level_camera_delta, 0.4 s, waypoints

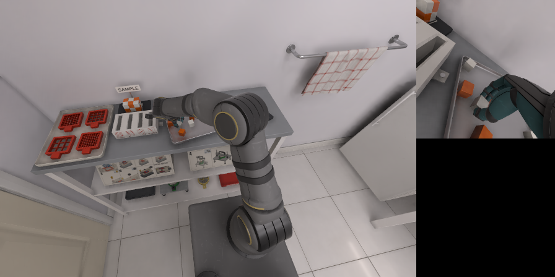R -136 569 506, 0 100 -1, 24 1 97, 22, tips 13 21 104, 18 56 105, 3 56 105. Base. Camera 596, 0 81 59, 100 0 0

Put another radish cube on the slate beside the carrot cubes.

R500500500500500500482t501513497i499492498m500496498 B500500500
